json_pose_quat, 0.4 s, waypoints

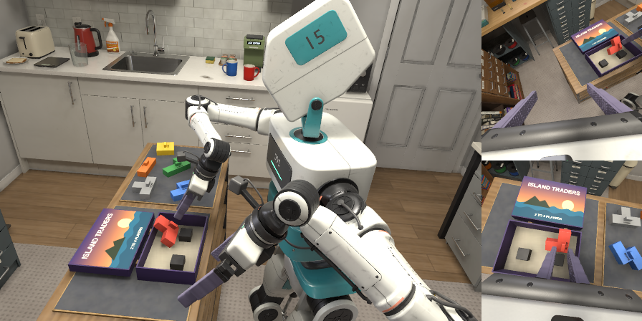R 413 -111 120, 43 -11 -90, -25 -97 0, 28. L 386 313 301, 54 -24 -81, -55 -83 -13, 128. Base. Camera 441 796 854, -20 -83 -51, -98 20 5
{"right": {"position": [0.413, -0.111, 0.120], "rotation": [0.028, 0.966, -0.121, 0.227], "gripper": 0.028}, "left": {"position": [0.386, 0.313, 0.301], "rotation": [0.030, 0.904, -0.292, 0.310], "gripper": 0.128}, "base": [0.000, 0.000, 0.000]}

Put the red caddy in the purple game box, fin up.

{"right": {"position": [0.406, -0.114, 0.095], "rotation": [0.032, 0.961, -0.118, 0.249]}}
